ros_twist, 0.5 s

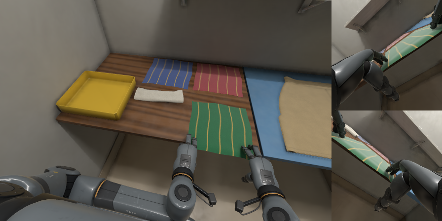R 385 -241 -15, 52 0 -86, 86 1 52, 96, tips 17 -13 122, 29 102 124, 6 105 125, -13 40 67. L 386 -27 -14, 51 -2 -86, -86 -2 -51, 96, tips 17 13 122, 29 -102 124, 6 -104 125, -13 -40 67. Base. Head 11 50. Camera 124 16 547, 63 13 -77, 20 -98 0

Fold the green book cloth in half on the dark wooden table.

right_twist: {linear: {x: -0.013, y: 0.000, z: 0.000}, angular: {x: 0.00, y: 0.00, z: 0.00}}
right_gripper: {position: 0.086}
right_thumb: {thumb_x: 0.000, thumb_y: 0.000, thumb_z: 0.000}
right_index: {index_x: 0.000, index_y: -0.002, index_z: 0.001}
right_middle: {middle_x: 0.000, middle_y: 0.008, middle_z: -0.001}
right_ring: {ring_x: 0.000, ring_y: 0.000, ring_z: 0.000}
left_twist: {linear: {x: -0.011, y: 0.001, z: 0.001}, angular: {x: 0.00, y: 0.00, z: 0.00}}
left_gripper: {position: 0.085}
left_thumb: {thumb_x: 0.000, thumb_y: 0.000, thumb_z: 0.000}
left_index: {index_x: 0.000, index_y: 0.003, index_z: 0.002}
left_middle: {middle_x: 0.000, middle_y: -0.010, middle_z: -0.002}
left_ring: {ring_x: 0.000, ring_y: 0.000, ring_z: 0.000}
cmd_vel: {linear: {x: 0.000, y: 0.000}, angular: {z: 0.000}}
head: {pan: 0.00, tilt: 0.00}
